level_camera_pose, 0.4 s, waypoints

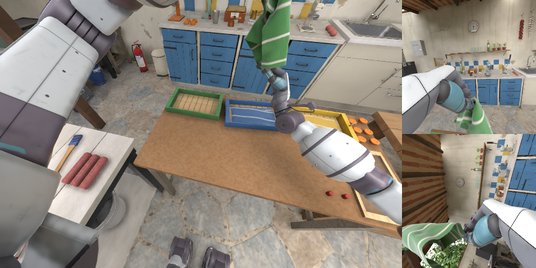R 244 271 524, -79 -53 31, 42 -9 90, 0, tips 22 51 153, 32 63 155, 7 59 153. L 190 38 486, 46 81 37, 14 34 -93, 0, tips 21 -50 154, 27 -67 156, 6 -60 153. Base. Head 15 54. Camera 595, 0 81 58, 100 0 0
R561568381421447531542491590000t500500500i500500500m500500500 L547509371546581537514534407000t500500500i500500500m500500500 B500500500 E500500

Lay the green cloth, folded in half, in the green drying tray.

R562563379412469536542487590000t503529487i496479490m500493496 L540512373556576532509533406000t503469487i502523491m501506496
